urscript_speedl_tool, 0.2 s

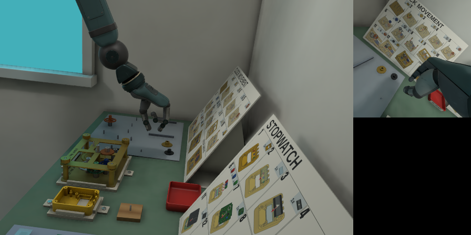R -32 325 820, 2 99 10, 100 -2 -2, 8, tips 15 30 124, 15 63 125, 6 43 74. Base. Camera 1230, 3 33 94, 100 -10 0

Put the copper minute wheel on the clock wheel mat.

speedl(in_tool([-0.127, -0.148, -0.028, -0.11, 0.31, 0.56]), a=5)
rq_move(232)
set_thumb([0.000, -0.005, -0.002])
set_index([0.000, 0.009, 0.001])
set_middle([0.001, -0.001, 0.005])
set_base([0.000, 0.000, 0.00])
